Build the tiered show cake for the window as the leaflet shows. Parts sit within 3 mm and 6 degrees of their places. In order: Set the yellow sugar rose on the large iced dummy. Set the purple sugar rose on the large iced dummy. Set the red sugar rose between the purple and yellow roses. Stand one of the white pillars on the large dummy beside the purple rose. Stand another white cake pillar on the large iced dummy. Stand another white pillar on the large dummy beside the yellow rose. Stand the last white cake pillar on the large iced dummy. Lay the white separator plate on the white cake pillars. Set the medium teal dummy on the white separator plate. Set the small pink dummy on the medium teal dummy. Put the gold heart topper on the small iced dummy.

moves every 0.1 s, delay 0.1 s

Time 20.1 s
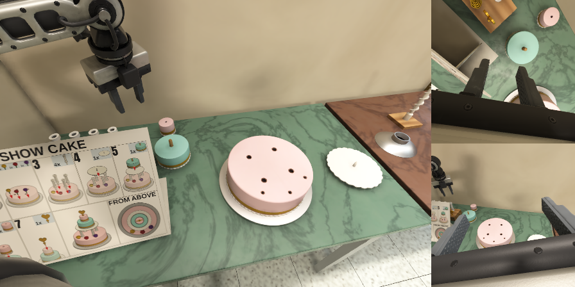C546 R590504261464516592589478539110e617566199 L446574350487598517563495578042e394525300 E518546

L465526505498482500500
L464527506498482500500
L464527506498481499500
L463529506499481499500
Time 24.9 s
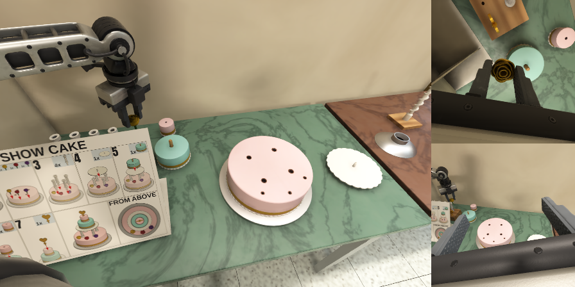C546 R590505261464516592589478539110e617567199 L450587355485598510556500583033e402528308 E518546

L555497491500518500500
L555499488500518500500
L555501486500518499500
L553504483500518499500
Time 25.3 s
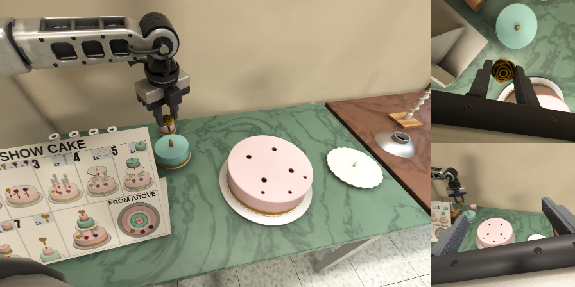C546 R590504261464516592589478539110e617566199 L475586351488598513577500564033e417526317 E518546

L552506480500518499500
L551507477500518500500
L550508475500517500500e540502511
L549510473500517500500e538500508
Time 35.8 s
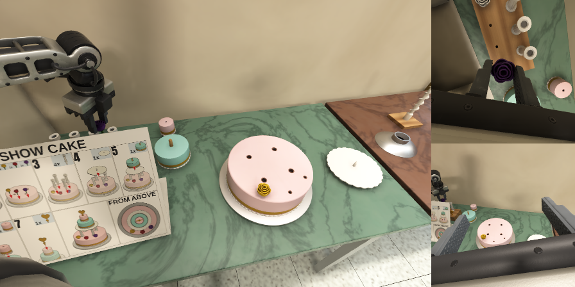C546 R590504261464516592589478539110e617566199 L424591356474596510537500593032e393529298 E518546

L552490505500519500500
L552493504500519500500
L552495503500519499500
L552497501500519499500e525495519
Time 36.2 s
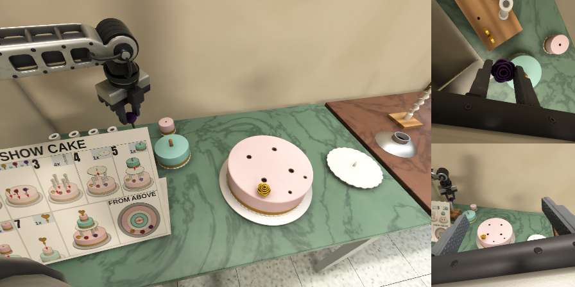C546 R590504261464516592589478539110e617566199 L447587359478596517562500579032e403528308 E518546

L551498500500518500500e526494518
L551499499500518500500
L550500498500519500500
L550501496501519499500
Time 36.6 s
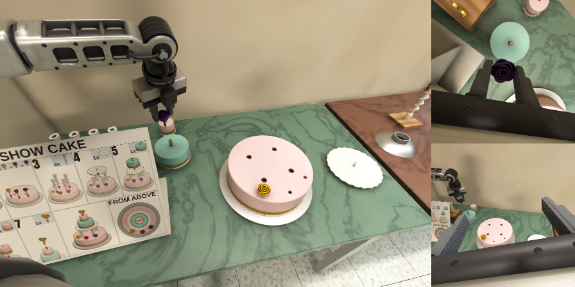C546 R590504261464516592589478539110e617566199 L470586358484596522581500558032e416527316 E518546

L550502494501519499500
L550503493500519500500
L550504492500519500500
L550504491500518500500e536500509
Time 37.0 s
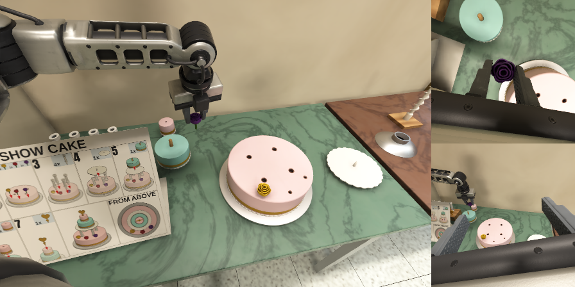C546 R590504261464516592589478539110e617566199 L492587356491596526595500532032e430528321 E518546

L550505489500518500500e537499507
L550506487500519499500
L551507486500519499500
L551507485500519500500
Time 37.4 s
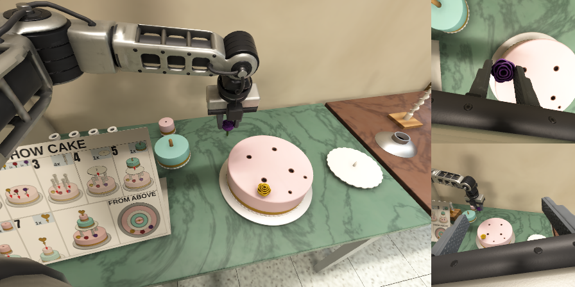C547 R590504261464516592589478539110e617566199 L514590351499596528600500504032e446528324 E518546

L552508483500519500500
L552509481501518499500
L551511480501518499500
L550512479500517500500
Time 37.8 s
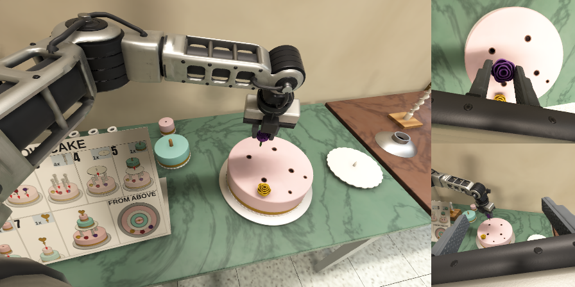C546 R590504261464516592589478539110e618566199 L537594343507596527597500476032e464532322 E518546

L550513479500516500500
L546514480500515500500
L539514482500513499500
L527513487500509499500
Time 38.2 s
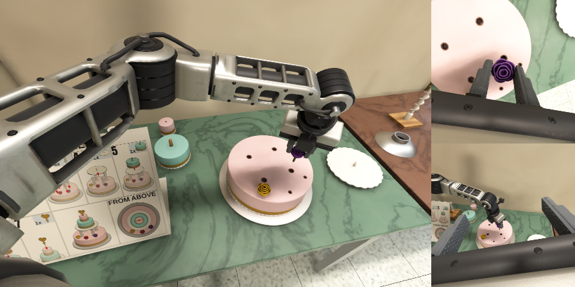C546 R590504261464516592589478539110e617566199 L558600334512596525589500454032e481536316 E518546

L515510493500505499500
L506505497500502500500
hold
hold
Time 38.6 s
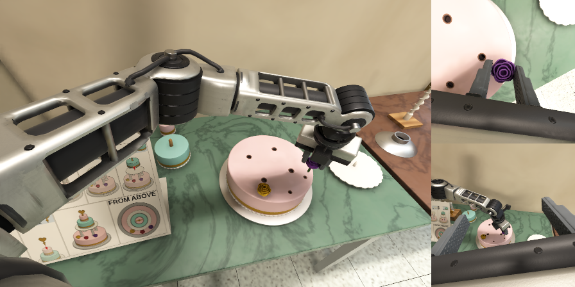C547 R590504261464516592589478539110e618566199 L564603331515596524585500448032e485538314 E518546

hold
hold
L500507501
L500513501
L500516501
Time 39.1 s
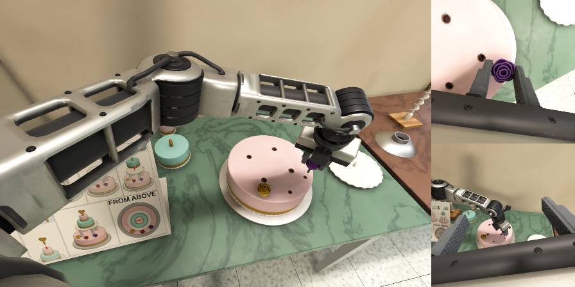C546 R590504261464516592589478539110e617566199 L564606332515596524585500448032e485540314 E518546

L500516500
L500517500
L500518500
L500515500
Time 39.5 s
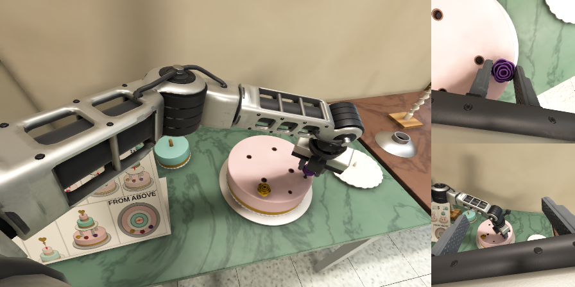C546 R590504261464516592589478539110e617566199 L564613332515596524585500448033e486544312 E518546

L500510500
L500505500
hold
hold
L500501500500500500510
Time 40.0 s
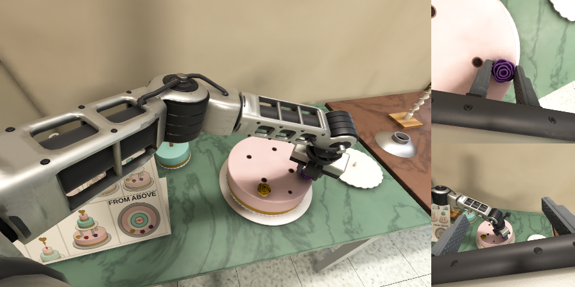C546 R590504261464516592589478539110e618566199 L564616332515596524585500448032e486545312 E518546

hold
hold
hold
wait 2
L500496500
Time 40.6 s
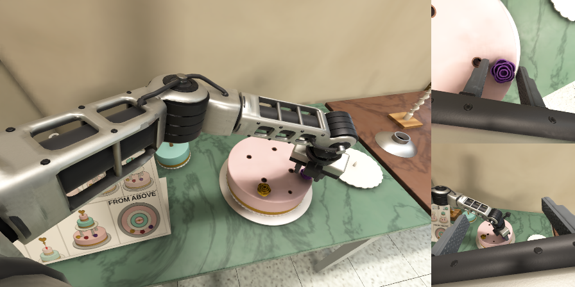C546 R590504261464516592589478539110e617566199 L564616332515596524585500448042e486545312 E518546

L500492500
L500485500
L498478501
L489471504500496500500
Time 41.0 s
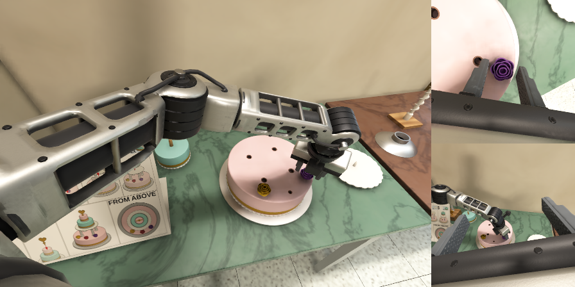C546 R590504261464516592589478539110e617566199 L564611332515596524585500448042e485542313 E518546

L479467508500491500500
L467470512499488500500
L458476515499487500500
L452481517500486500500e459482515
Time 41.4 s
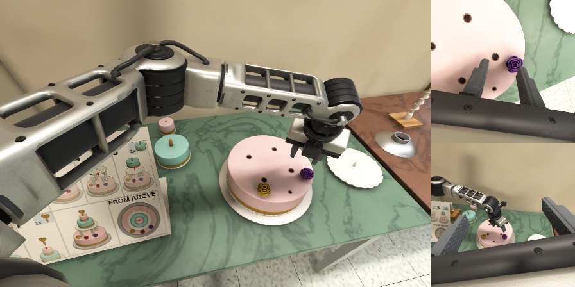C546 R590504261463516592589478539110e617566199 L553598336512596525592499460042e473534320 E518546

L450485517500485500500e458486511
L449487516499484500500e457491509
L449489516499484500500e457491505
L448492515499484500500e458495503
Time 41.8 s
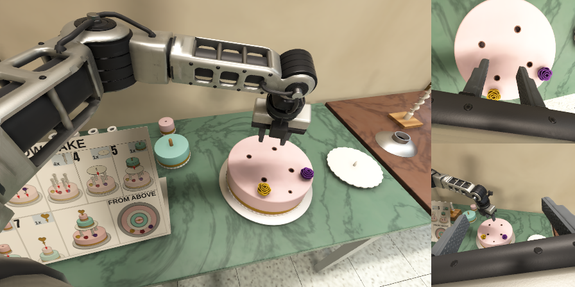C546 R590504261463516592589478539110e618566199 L531591343506596527598499482042e453529324 E518546

Re499500501 L448493514499484500500e458496500
L448494513500483501500
L447495512500483501500
L447495512499483500500
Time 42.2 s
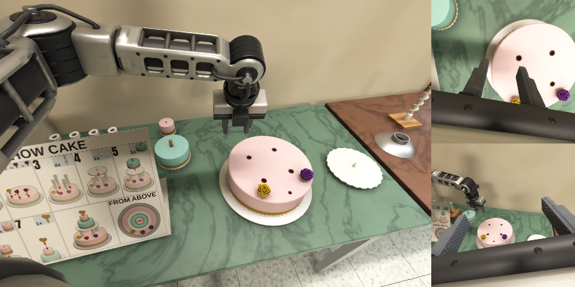C547 R590504261464516592589478539110e617567199 L508589349499596527600499507042e435528323 E518546

L446496510499482500500
L446497509500482500500
L446497508500482500500
L446498507499482500500e464498483
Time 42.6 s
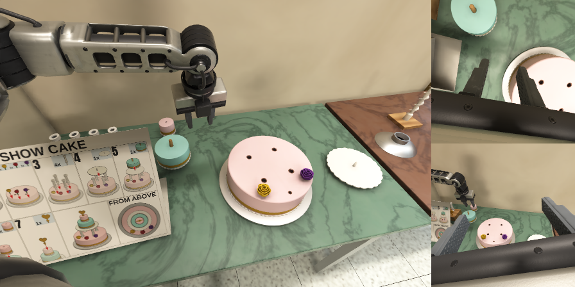C546 R590504261463516592589478539110e617567199 L484587353493596526594498534042e417528317 E518546

L446499506499482500500e467498482
L446500504499482500500e468500480
L446501503499482501500e470502479
L446501502500482501500e472502478
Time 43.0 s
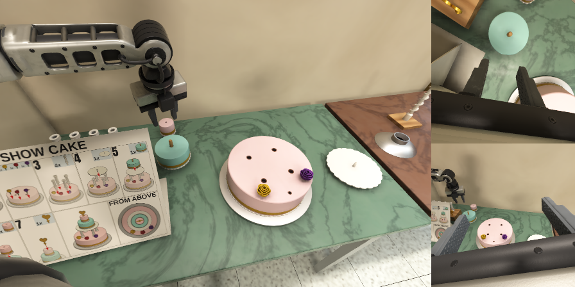C546 R590505261464516592589478539110e617567199 L460587355487597522581498558042e403528308 E518546

L446501501500482500500e473501476
L446502500500482500500
L446503499499482500500
L446503497499483500500
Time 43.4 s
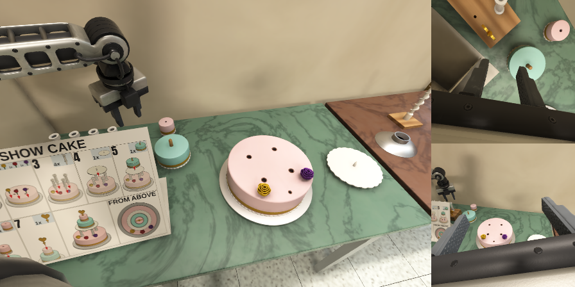C546 R590504261464516592589478539110e618566199 L436587355481597517562498578042e392528297 E518546

L446504496500483500500
L446505496500483500500
L447507495499483500500
L447508494499484500500
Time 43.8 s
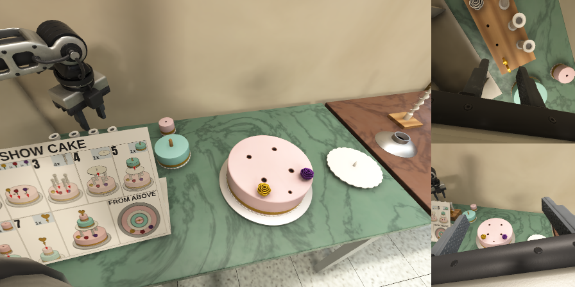C546 R590504261464516592589478539110e618566199 L413589354478597511540499592042e384530287 E518546

L448509493500484500500
L448510492500485501500
L449512492500485501500
L450516491500486500500
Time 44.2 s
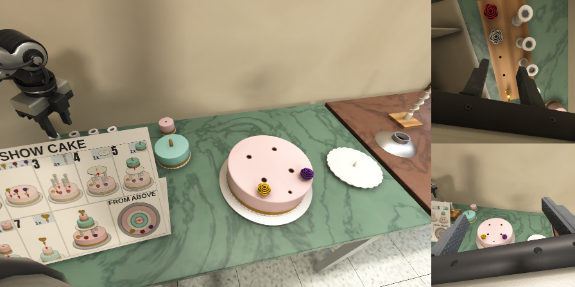C546 R590504261464516592589478539110e618566199 L390593350476597505517500599042e380530279 E518546

L453521491500487500500
L462526493500488500500
L473530495500490500500
L486528498500494500500
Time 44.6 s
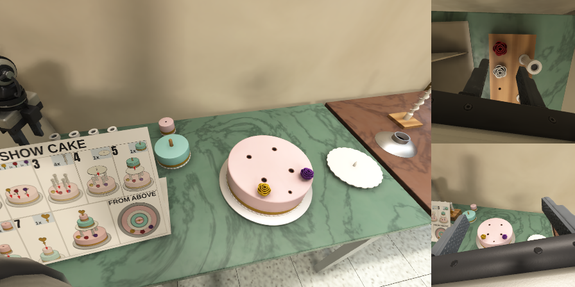C546 R590504261464516592589478539110e618566199 L371603347476597500498500600042e380531278 E518546

L496523500
L500513500
hold
hold
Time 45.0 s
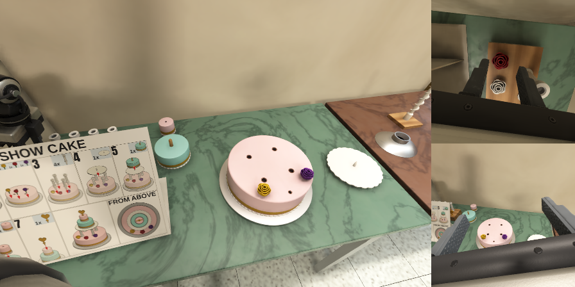C547 R590504261464516592589478539110e618566199 L369611346476597499494500600042e381532280 E518546

hold
hold
L501506500
L501514500
L501525499
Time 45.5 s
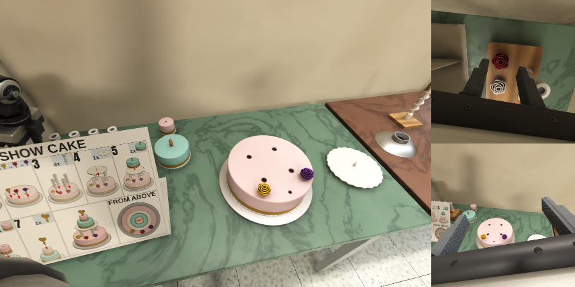C546 R590504261464516592589478539110e617566199 L369613346476597499494500600042e381533281 E518546

L501532499
L501528500e506504513
L500520500e505502510
L500513501
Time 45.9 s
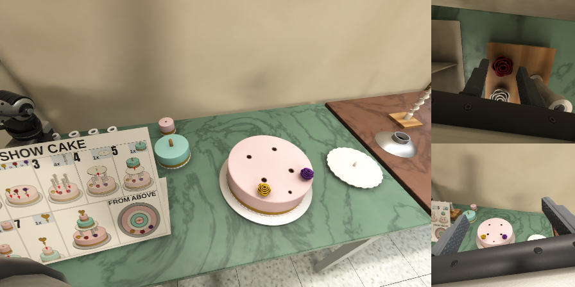C547 R590504261464516592589478539110e618566199 L369625346476597499494500600042e384535285 E518546

L500509500
L500505499
hold
hold
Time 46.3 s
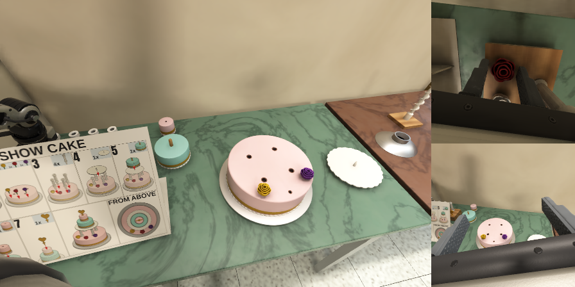C546 R590504261464516592589478539110e618566199 L369628346476597499494500600042e384535286 E518546

hold
L500500500500500501483
hold
hold
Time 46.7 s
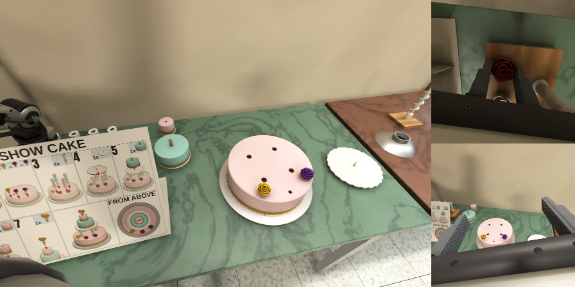C546 R590504261464516592589478539110e618566199 L369628346476597499494500600032e384535286 E518546

hold
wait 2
L500492501
L500484500
L500477500
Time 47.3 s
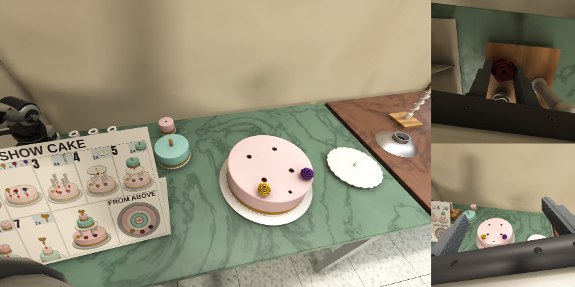C547 R590504261464516592589478539110e618566199 L369625346476597499494500600032e383534285 E518546

L500472500
L505464502500504499500
L511458505499509500500
L522458510499512500500
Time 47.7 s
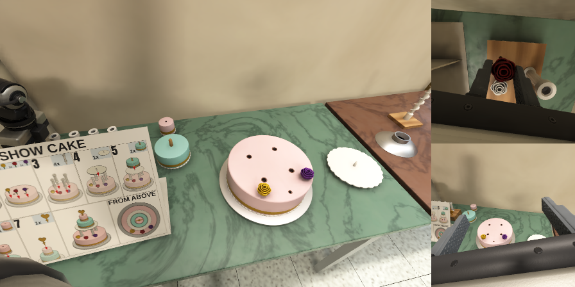C546 R590504261464516592589478539110e618566199 L372610347476597500501500600032e381532279 E518546

L533462514500513500500
L541468517500513500500
L546474519500514500500
L549479519500515500500
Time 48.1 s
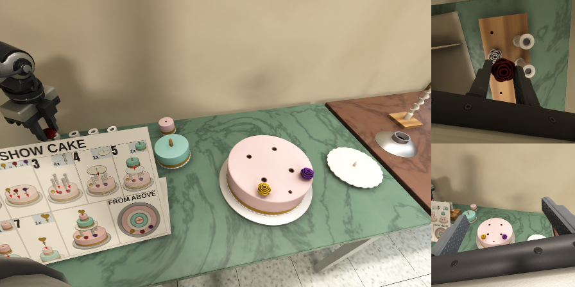C546 R590504261464516592589478539110e618566199 L389595354476597505521500598032e382530283 E518546

L551483518500515500500
L552487517500515500500e516495524
L554490516500516500500e518494525
L555492514500516500500e519493524
